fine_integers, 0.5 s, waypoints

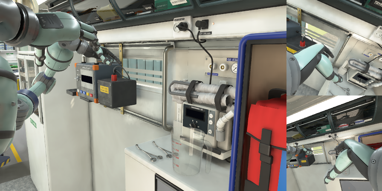R 412 -36 435, -25 81 -54, 76 51 41, 96, tips 15 -12 123, 21 106 124, 4 106 125, -13 107 122. L 382 492 378, 79 -19 -58, -24 -97 -1, 51, tips 15 -1 124, 15 -91 125, 6 -43 74, -10 -40 66. Camera 651 -529 436, -13 97 -19, 99 13 0
41248,-3638,43495,-8632,-21589,-9957,9600,1492,-1201,12307,2112,10563,12425,394,10631,12533,-1256,10666,12163,38195,49165,37809,26890,-3283,13779,5106,1535,-120,12418,1539,-9107,12510,595,-4344,7416,-981,-4015,6599

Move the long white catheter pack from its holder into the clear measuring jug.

41108,-3693,43547,-8618,-21598,-9973,9600,1492,-1200,12307,2112,10562,12425,393,10631,12533,-1256,10666,12164,44730,52050,29615,27257,-5211,14438,2276,1532,-2110,12426,1539,-7091,12516,595,-4343,7405,-968,-4068,6608
